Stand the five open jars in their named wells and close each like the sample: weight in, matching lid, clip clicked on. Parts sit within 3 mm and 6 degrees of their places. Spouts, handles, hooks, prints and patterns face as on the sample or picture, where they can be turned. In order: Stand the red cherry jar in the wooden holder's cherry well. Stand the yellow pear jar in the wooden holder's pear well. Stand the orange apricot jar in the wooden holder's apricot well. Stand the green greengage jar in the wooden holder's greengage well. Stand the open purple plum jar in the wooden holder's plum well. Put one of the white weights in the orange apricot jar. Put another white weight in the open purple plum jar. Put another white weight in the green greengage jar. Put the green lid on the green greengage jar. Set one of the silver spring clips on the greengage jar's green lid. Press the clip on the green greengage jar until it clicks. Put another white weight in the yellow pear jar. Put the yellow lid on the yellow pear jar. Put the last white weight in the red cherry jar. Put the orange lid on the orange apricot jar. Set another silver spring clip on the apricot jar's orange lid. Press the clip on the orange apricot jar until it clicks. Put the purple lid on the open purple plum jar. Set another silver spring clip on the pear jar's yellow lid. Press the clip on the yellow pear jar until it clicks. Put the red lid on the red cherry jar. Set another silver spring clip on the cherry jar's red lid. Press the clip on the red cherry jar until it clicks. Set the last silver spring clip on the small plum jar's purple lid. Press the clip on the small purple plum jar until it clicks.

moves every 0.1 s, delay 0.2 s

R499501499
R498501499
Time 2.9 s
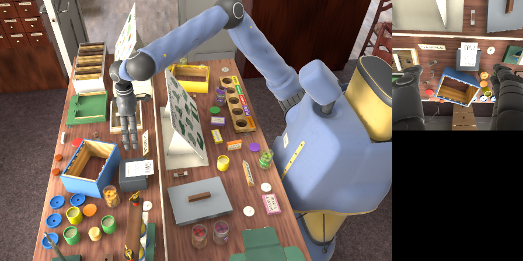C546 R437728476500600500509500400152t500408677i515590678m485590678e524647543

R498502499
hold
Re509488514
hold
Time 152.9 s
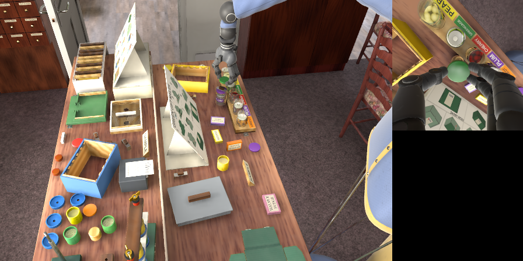C546 R538754594500600500571500430042t500467676i515532678m485532678e626617576

R506512514
R503510508
R500506503
hold
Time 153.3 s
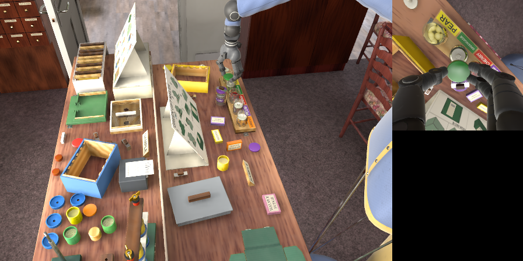C546 R542758601500600500571500430042t500467676i515532678m485532678e627619577

hold
R499501500
hold
hold
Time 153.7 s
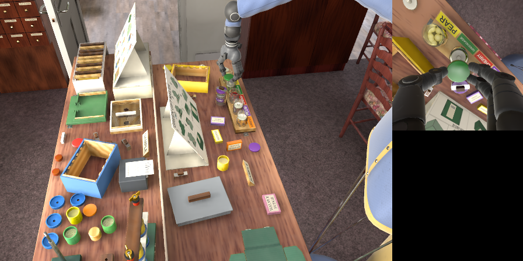C546 R542758601500600500571500430042t500467676i515532678m485532678e627620577

R501503503
R504505506
R508509509
R509512511
R506515507
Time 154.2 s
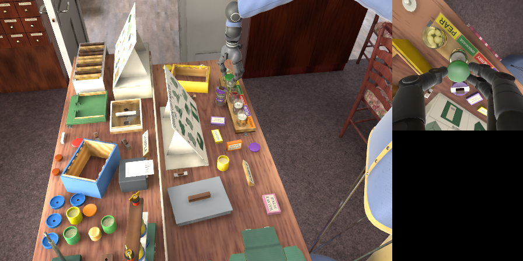C546 R544760603500600500571500430042t500467676i515532678m485532678e629620577

R501516502
R498513500
R498508501
hold
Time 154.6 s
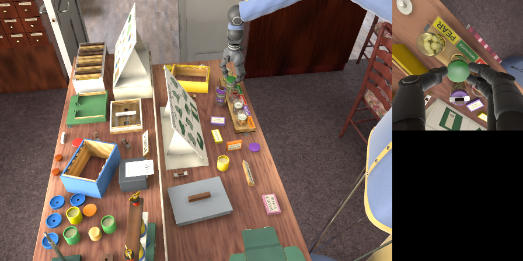C546 R546766605500600500571500430042t500467676i515532678m485532678e628623577

hold
hold
hold
R500503500
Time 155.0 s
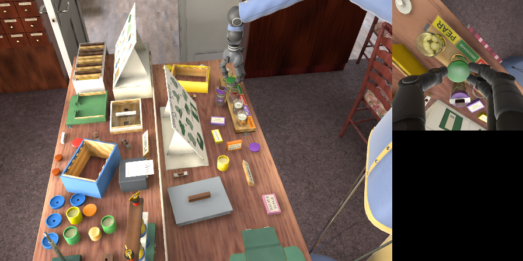C546 R546766605500600500571500430042t500467676i515532678m485532678e628624577

hold
R500503500
Rt500520494i500483496m500484496
Rt500507499i500494499m500494499
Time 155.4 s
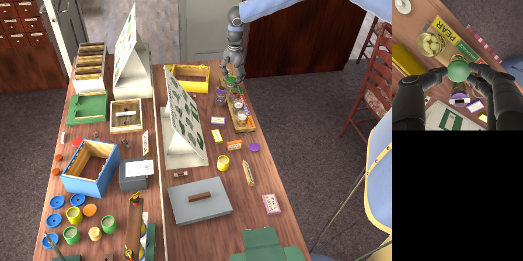C546 R546766605500600500571500430042t500467676i515532678m485532678e628624577

Rt500499500i500501500m500501500
Rt500498500i500502500m500502500
Rt500498499i500503500m500503500
Rt500498500i500503500m500503500
Rt500498500
hold
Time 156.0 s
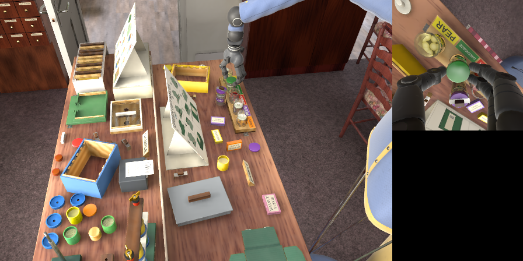C546 R546767605500600500571500430049t500464676i515535678m485535678e628624577

Ri500501500m500501500
R499501501t500499500
Rm500501500
Rt500499500
hold
R499501500
R499497500
R498491500
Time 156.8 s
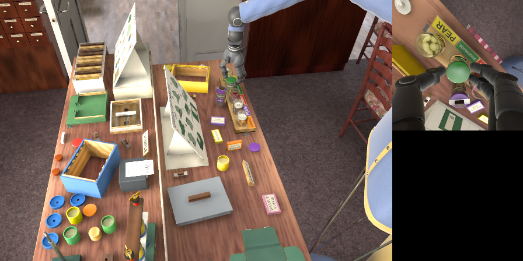C546 R547766605500600500571500430053t500461676i515537678m485537678e629624577

R497481501e525481506
R496471501t500504500i500496500m500496500
R491461502499498499500t500511500i500488500m500489500
R487454504499496498500t500511500i500488500m500489500
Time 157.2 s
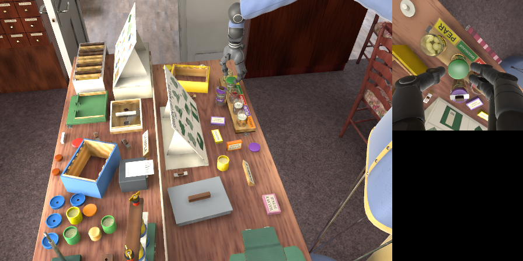C546 R546758605499600500571501430052t500462676i515536678m485537678e631619577

R483451505499494498500t500511500i500489500m500489500
R481452506499493497500t500506499i500496499m500496499e509470501
R480452507498492497500t500502500i500497500m500498500
R480452507498492497500t500505499i500496499m500496499
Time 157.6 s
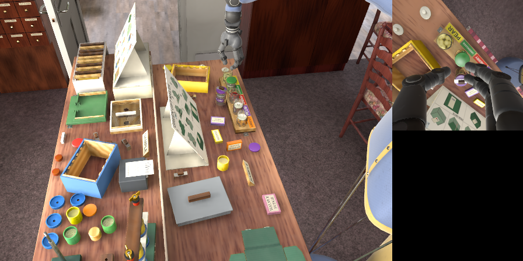C546 R541738607501600499576498435026t500475676i515524678m485524678e628610577

R482457506499493498500t500514495i500488497m500489497
R484463505500495498500t500501500i500499500m500499500
R489476503500497498500t500507498i500493498m500494499
R492485503t500493503i500505502m500504502
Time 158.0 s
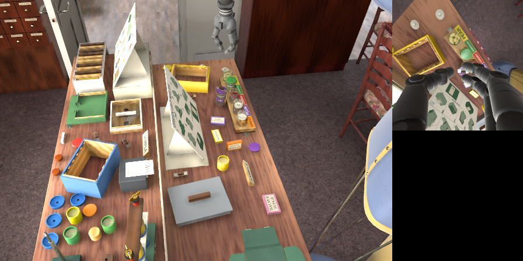C546 R534719609504600497582496443011t500484673i515516676m485518676e621602574

R496495502
R497499501500500500500
hold
hold
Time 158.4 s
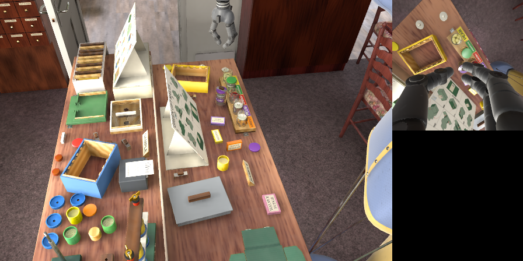C546 R532715610504600497583495444020t500478676i515521678m485521678e619600573

hold
hold
B501498503
B503492513
B506484526
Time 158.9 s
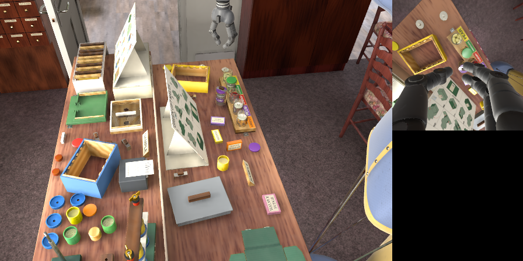C546 R532715610504600497583495445021t500477676i515521678m485521678e618600574

B509476539
B511470549
B514465558
B516463563
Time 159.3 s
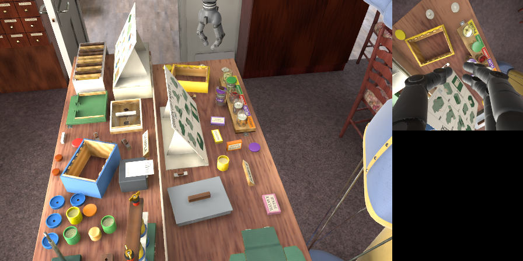C546 R508715605504600498589495454021t500477676i515521678m485521678e598601578

B516462565
B515464562
B513467556
B511472546
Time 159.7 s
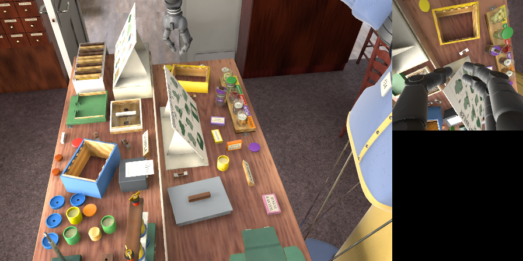C546 R469715592505600499595495471021t500477676i515521678m485521678e562600582

B508479535
B505488521
B502494510
B500494510
